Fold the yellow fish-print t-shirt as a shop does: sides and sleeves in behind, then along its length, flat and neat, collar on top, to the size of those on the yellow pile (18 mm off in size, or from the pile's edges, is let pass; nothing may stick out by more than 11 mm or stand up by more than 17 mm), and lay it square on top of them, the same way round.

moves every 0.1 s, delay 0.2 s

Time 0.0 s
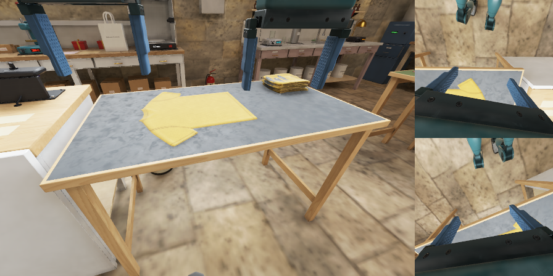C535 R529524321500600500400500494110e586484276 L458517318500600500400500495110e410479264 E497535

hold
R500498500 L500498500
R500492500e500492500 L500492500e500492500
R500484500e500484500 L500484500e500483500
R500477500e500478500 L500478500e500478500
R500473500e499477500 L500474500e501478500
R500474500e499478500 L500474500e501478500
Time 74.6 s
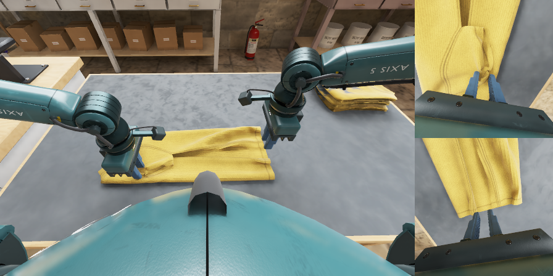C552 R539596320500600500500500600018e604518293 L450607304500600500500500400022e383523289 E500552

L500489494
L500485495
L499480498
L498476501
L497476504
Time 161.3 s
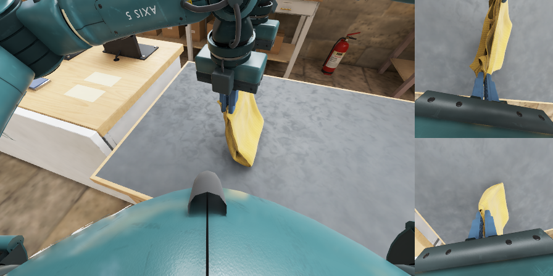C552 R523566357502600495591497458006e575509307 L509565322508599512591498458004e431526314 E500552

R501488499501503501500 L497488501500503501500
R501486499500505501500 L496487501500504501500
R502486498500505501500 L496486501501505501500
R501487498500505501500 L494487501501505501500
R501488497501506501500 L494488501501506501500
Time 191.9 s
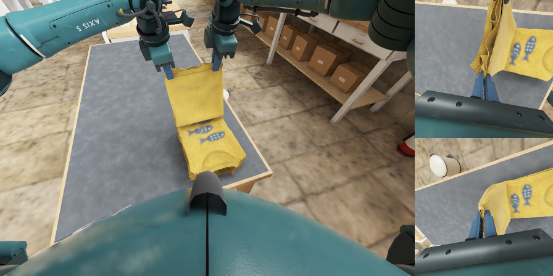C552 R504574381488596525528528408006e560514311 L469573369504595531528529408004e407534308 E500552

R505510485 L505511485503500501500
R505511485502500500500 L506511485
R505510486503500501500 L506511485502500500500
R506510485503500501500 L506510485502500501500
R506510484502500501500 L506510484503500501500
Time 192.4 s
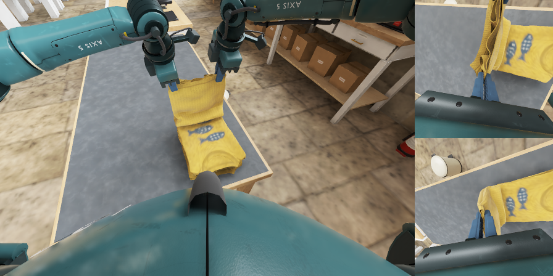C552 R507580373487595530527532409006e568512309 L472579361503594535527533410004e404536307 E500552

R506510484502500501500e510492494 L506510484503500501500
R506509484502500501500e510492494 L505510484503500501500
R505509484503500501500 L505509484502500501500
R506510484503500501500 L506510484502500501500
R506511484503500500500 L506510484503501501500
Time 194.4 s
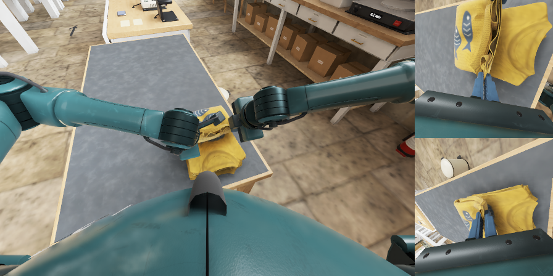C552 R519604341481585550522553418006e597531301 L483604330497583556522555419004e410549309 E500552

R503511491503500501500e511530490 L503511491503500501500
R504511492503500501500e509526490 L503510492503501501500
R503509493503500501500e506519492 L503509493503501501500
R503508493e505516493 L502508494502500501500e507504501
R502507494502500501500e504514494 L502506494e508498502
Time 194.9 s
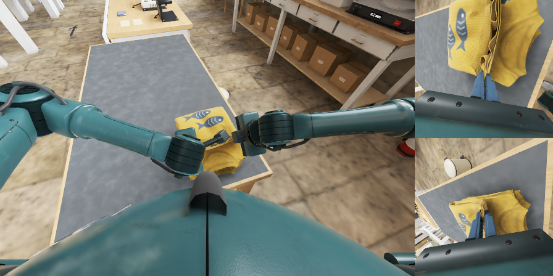C552 R521610336480581555521559422006e603547297 L485609325496580560520560422004e415554309 E500552

R502506496e503512494 L502506496502500500500e507496503
R501505497e502511495 L501505497e507495503
R501504498501500500500e502509496 L501503497501500500500e506495502
Re501506497 Le504496502
R500501499 L500501500
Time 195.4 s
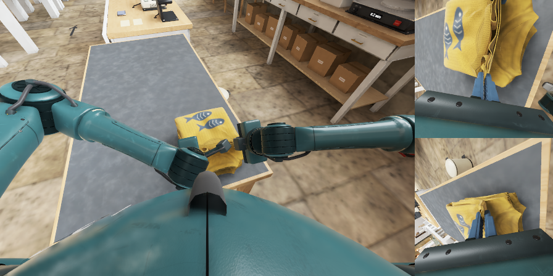C552 R522613334479579557520561423006e605554293 L486613322496578563520562424004e418554311 E500552

hold
hold
hold
R501500499 L500500499
R501501498500501500500e501506497 L500501498
R501502497e501510495 L501501497501501500500
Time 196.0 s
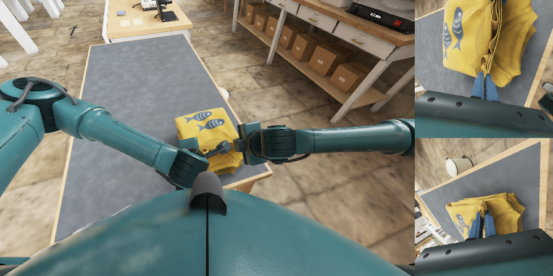C552 R522613333479579558520561423006e606555293 L486613322496578563520562424004e419553311 E500552

R502502496500501500500e501510495 L502502497
R502502495501501500500e502509495 L502502497500501500500
R502503495501502500500e501510495 L501503497
R502503495e501509495 L501502497500501500500
R502502495500501500500e501508495 L501502496500502500500
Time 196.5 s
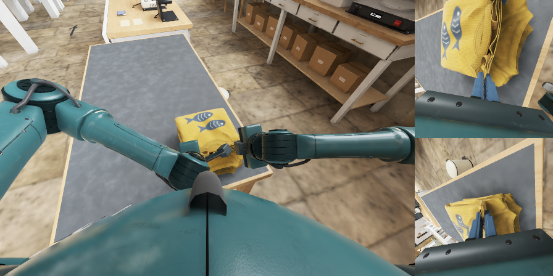C552 R522614331480579558519562423006e606559291 L487614321497578563519562424004e420554311 E500552

R501502496e501508495 L501502497
R501502497500501500500e500508495
Re500505497 L500501499
hold
hold
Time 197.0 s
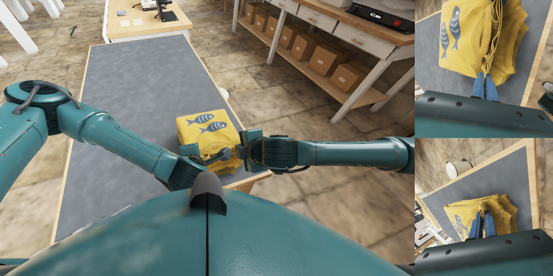C552 R523616329481579559517562423006e607564288 L487615319498578563517562424004e420555311 E500552

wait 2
R501501499499500500507 L501501498499500500510
R501501497497500499516e500506497 L501502497498500500517
R501501496496500499500e499507497 L501502496497500499500
R500501495495500498508e498505500 L501501496495500498508
R501500496495500498500 L501500495494500498500
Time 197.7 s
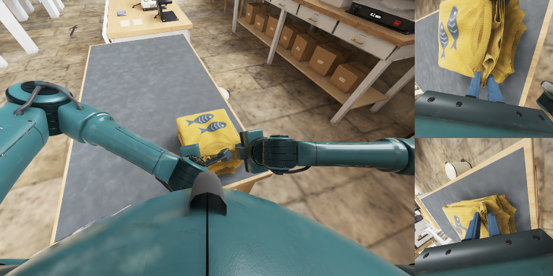C552 R523616329481580557517560422020e607565287 L487616319498579562517561423020e420555311 E500552

R501498496494500498500 L501498496494500498500
R502496496494500498500 L501496496494500498500
R501494495494500498500 L502494495494500498500
R501493494493500498500 L502493494494500498500
R502491493493500498500 L502491493493500498500
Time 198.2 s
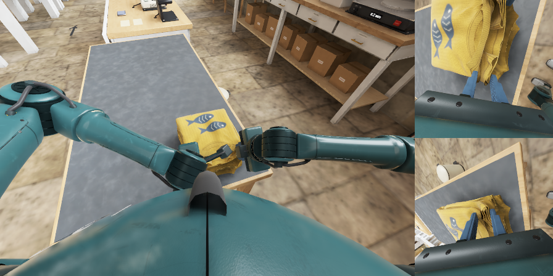C552 R524615327484586549519552417028e606565288 L488615316501584554519552417028e418554310 E500552

R503490493492500497500 L502490493492500497500
R502489493491499497500 L502489493491500496500
R502486495490499497500 L501486495490499496500
R503483497489499496500 L499483497489498496500
R502481501489498496500 L497481500489498496500
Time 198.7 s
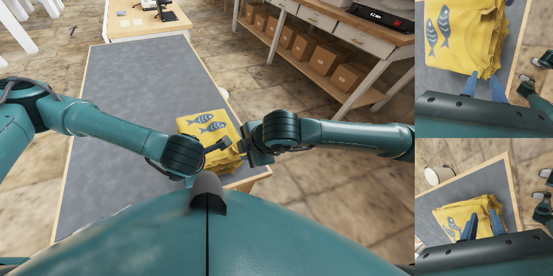C552 R525610323488592537522539410028e605561291 L489610313505591542521540411028e414552310 E500552

R501480505489498496500 L495480503489498496500
R500480508489497496500e491484513 L494480506489498496500
R500482509491497496500 L494482507490497496500
R500485509492498497500 L494485507492497497500
R500488507493498498500 L495488506493498497500
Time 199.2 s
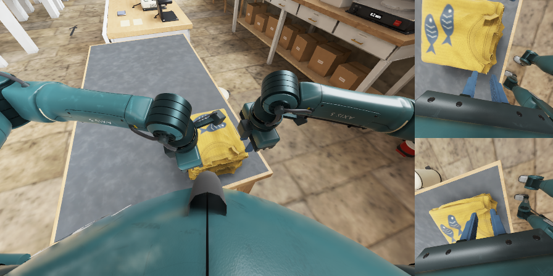C552 R526601324494598518527519406028e601554297 L487600313511597523527519406028e406547307 E500552

R500491505495498498500 L496492505495499498500
R501494504497499499500 L497494503497499499500
R501497502
hold
R500500500
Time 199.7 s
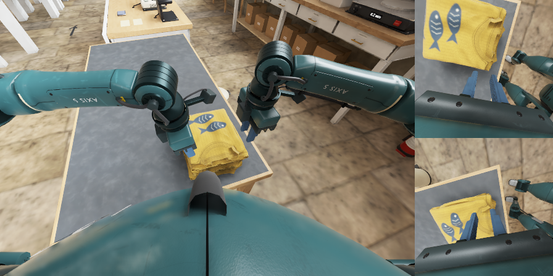C552 R526595327498600507531507405028e598550300 L485594315515598512531507405028e402545305 E500552

hold
R499500500500500500490 L500501500500500500490
R499502500 L500502501
R500505501500500500483 L500505501500500500481
R499509502 L501508502
R499511502501500500490 L501510502500500501472
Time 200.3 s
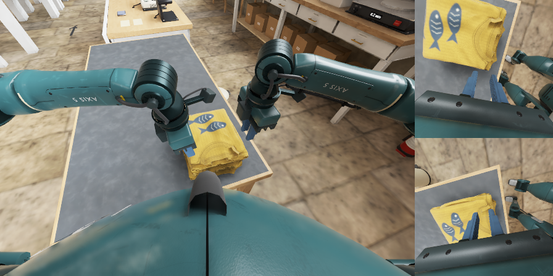C552 R526595328498600506531507405018e597551301 L485595316515598512531507405028e402545305 E500552

R498513502501500501500 L502512502
R499514503 L502514502501500501500
R498516503 L502516503
R498517503501500501500 L502516503
R498517503 L502516503500500501500
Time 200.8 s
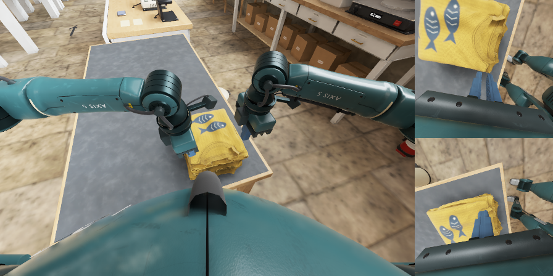C552 R525601329497600507531508405000e597553300 L485600317513598513531508405007e403548306 E500552

R499516502500500501500 L502515502
R498515502 L502515502500500501500
R498514502500500501500 L502514503500500501500
R499514501 L502514502
R499514500 L501513501500500501500
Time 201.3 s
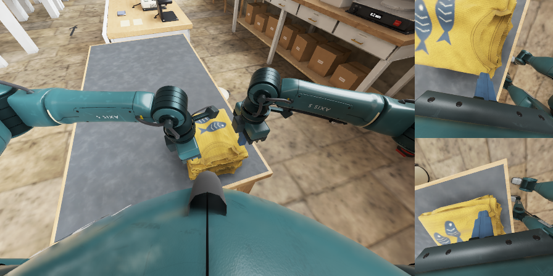C552 R524609330495600507531509405000e596558299 L486608318512598513531509405000e405552306 E500552

R500512500 L500511500
R500510500 L500510500
R500509500 L500509500
R500508500 L500507499
R500505500 L500505499
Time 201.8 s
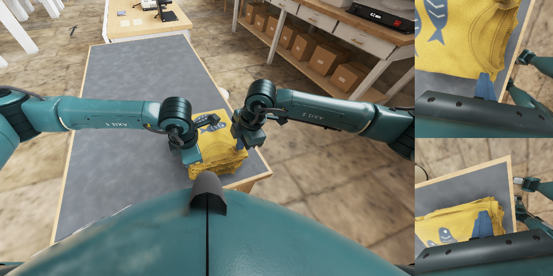C552 R524616331494600508531509405000e596561298 L487615319511599513531509405000e407555306 E500552

R500503499 L500503500
R500503499
hold
hold
R500501499 L501501499
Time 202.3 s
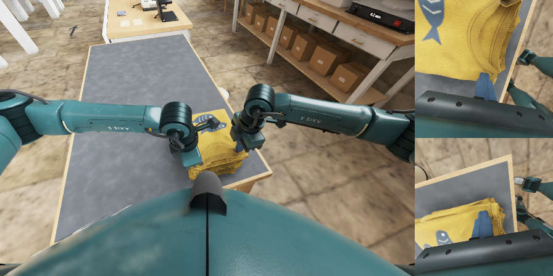C552 R524618331494600508531509405000e596562298 L487617319511599513531509405000e407557306 E500552

R501501499 L501502499
R501501498499500501500 L500502497e501498501
R502501497 L500502496
R503501496 L500501496
R503501496 L501501496
R502501497 L500501496
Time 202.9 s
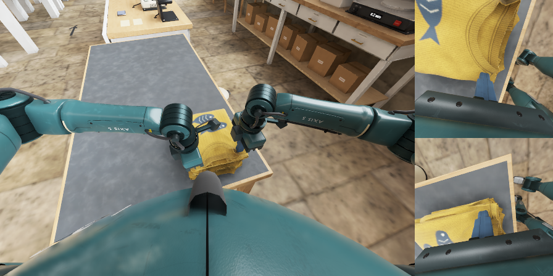C552 R524618330494600507531509405000e597562298 L487618318511599513531509405000e407556306 E500552

R502501498
L500500499
hold
hold
hold
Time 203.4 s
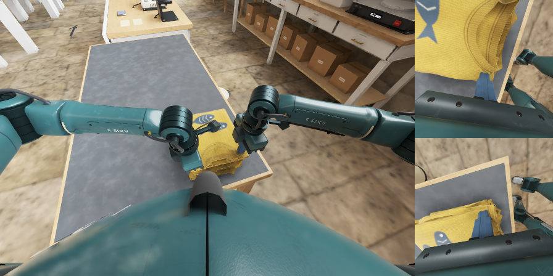C552 R525618329493600507531509405000e598562297 L487618316511599513531509405000e407556306 E500552

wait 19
R500501499499500499500 L500502499499499500500
R500501499498500499500 L500502499498499499500
R501501499498500499500 L501502498497500499500
R502501498498500499500 L501502496
R502502497497500499500 L501502495497500499500
R502502496 L501502494
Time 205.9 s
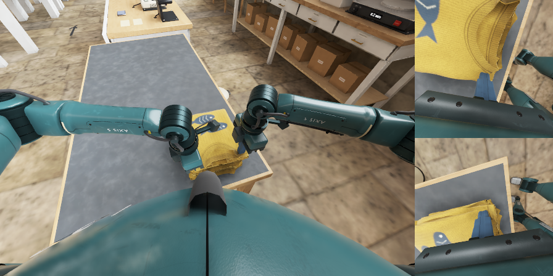C552 R525618329495600505531507405000e597562297 L487618316511599511531507405000e407556306 E500552

R502501496 L501502494
R503501496499500500500 L501502494
L501502495
R501501498
hold
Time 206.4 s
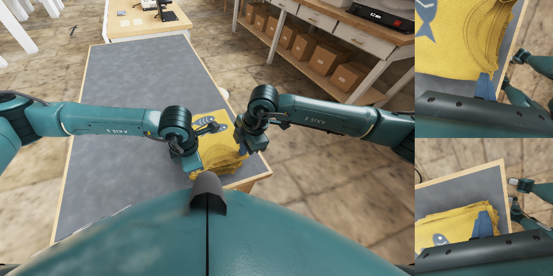C552 R526618327495600503531504405000e598562297 L488618314512599509532504405000e406557305 E500552

hold
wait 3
R501498500 L500499498
R501495500 L500496498
R500490500e500491503 L500491499
R499486500e500491503 L500486501
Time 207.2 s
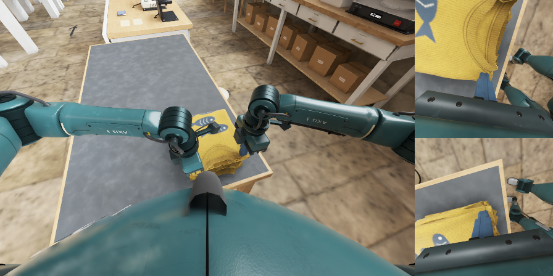C552 R527618327495600502531504405000e598562297 L488618313512599509531504405000e406557305 E500552

R499483501e500491503 L500482502
R500480503 L499480503
R499477507 L497479506
R497478509 L495479510
R497480511 L494480512499500500500
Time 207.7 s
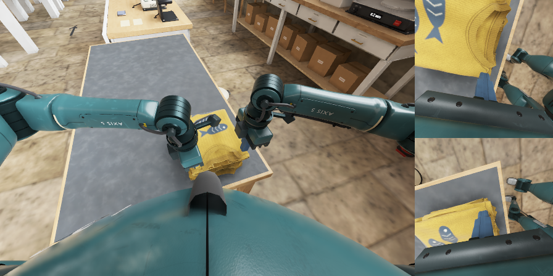C552 R527610327495600502531504405000e598557298 L488610314512599508531504405000e406553306 E500552

R497482513 L494482514
R496484516 L493484515
R495485518 L491485517
R495487520 L490487518
R495489521 L490489520
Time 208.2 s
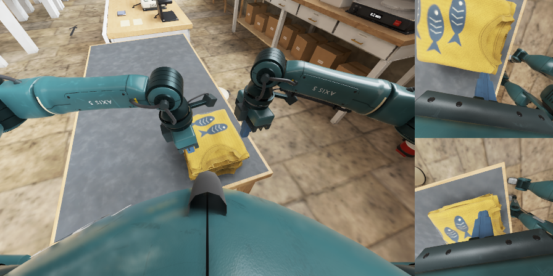C552 R525600333495600502531504405000e595553301 L485600320512599507531503405000e403548306 E500552

R494492521 L491491520
R494493521 L490493521
R495495521 L491495520
R495496520500500500500 L492496519
R495497518 L493497517
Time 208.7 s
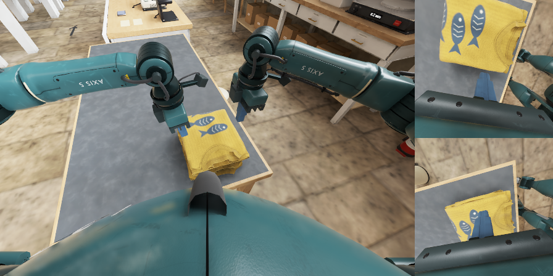C552 R522594344496600502531503405000e589550306 L480595330512599507531503405000e401545305 E500552

R496498515 L494498515
R497499511 L495499511
R498500508 L497500508
hold
R499500501
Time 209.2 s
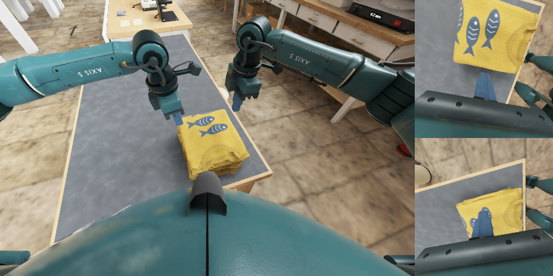C552 R520593353496600502531503405000e583548309 L476593338512599507531503405000e401544305 E500552

hold
R500500500
R500501500500500500511 L500500500
R499502500
R497504500499500500522
R494507499
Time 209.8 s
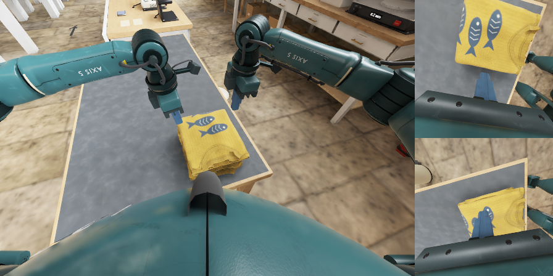C552 R520593354496600502531504405000e582548309 L476593340512599507531503405000e401544305 E500552

R492509498498500501516
R491511499498500501500
R490513499498500501513
R490515499498500501500
R489516499
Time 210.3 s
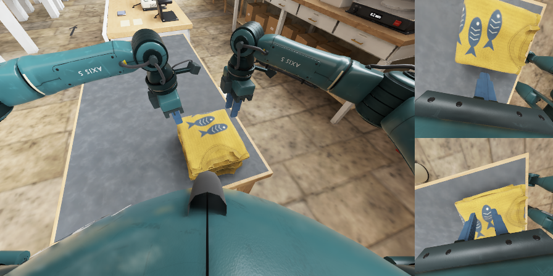C552 R516597354495600500531501405033e579550310 L476593340512599507531503405000e401544305 E500552

R489517500499500501500
R489518500500500502500
R490518500
R492517500500500501500
R495516500
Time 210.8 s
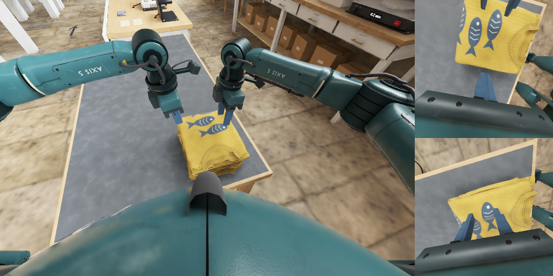C552 R511605353493600497531500405044e575554310 L476593340512599507531503405000e401544305 E500552

R497514500
R499512499
R500511499
R500509500
R500507501
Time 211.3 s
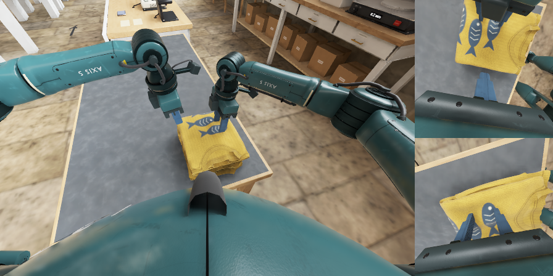C552 R508613353492600497531500405044e572558310 L476593340512599507531503405000e401544305 E500552

R500505500
R500504500
hold
hold
hold
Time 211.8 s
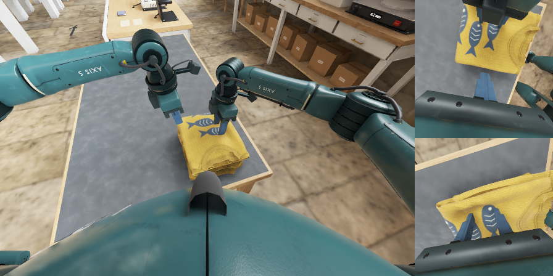C552 R508617354492600497531500405044e572560310 L476593340512599507531503405000e401544305 E500552

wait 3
R500502500
R500503500
R500504500
R500504500
R500504499
R500504499
R501504500
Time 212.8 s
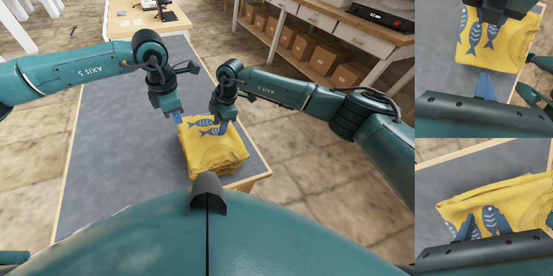C552 R508617354492600497531500405044e572560310 L476593340512599507531503405000e401544305 E500552

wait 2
R500501500
R500498500
R500494500
R500489500
R500484500
R501481500
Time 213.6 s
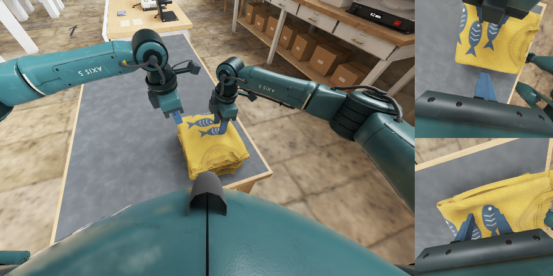C552 R508615353492600497531500405044e572559310 L476593340512599507531503405000e401544305 E500552

R502479501
R503479501
R505480501500500499500
R508481502
R510482503500499499500
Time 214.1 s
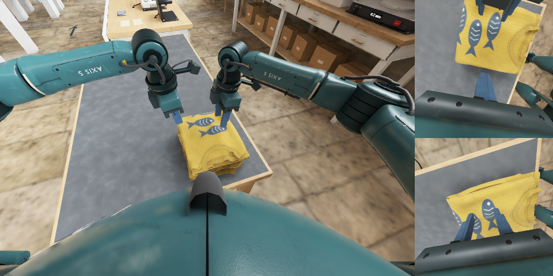C552 R509605354492600497531500405044e573555311 L476593340512599507531503405000e401544305 E500552

R512483502500499499500
R513485502501500498500
R514486502
R513490503500500498500
R512492502
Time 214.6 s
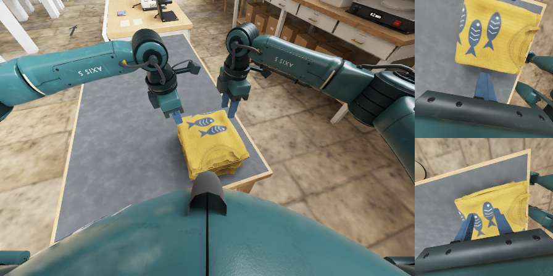C552 R515596355495600498531500405044e577550311 L476593340512599507531503405000e401544305 E500552

R510495502500500499500
R507496501501500499500
R504498500
hold
hold
